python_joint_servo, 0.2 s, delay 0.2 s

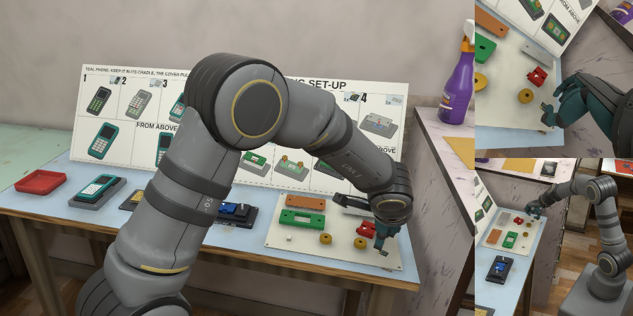R joints 21 25 -10 106 50 21 -62, 515 -195 26, 0 1 -100, 99 -16 0, 12, tips 14 22 90, 14 56 91, 5 37 63. Torso joints 429. Base. Camera -111 -244 504, 75 47 -46, 53 -85 -1
arm.servo_j([0.360, 0.433, -0.168, 1.850, 0.867, 0.361, -1.077])
arm.gripper.move(0.012)
arm.move_thumb(0.014, 0.022, 0.090)
arm.move_index(0.014, 0.056, 0.091)
arm.move_middle(0.005, 0.037, 0.063)
torso.move(0.429)
base.move(0.000, 0.000, 0.000)

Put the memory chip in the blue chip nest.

arm.servo_j([0.379, 0.449, -0.160, 1.836, 0.865, 0.358, -1.074])
arm.move_thumb(0.014, 0.022, 0.091)
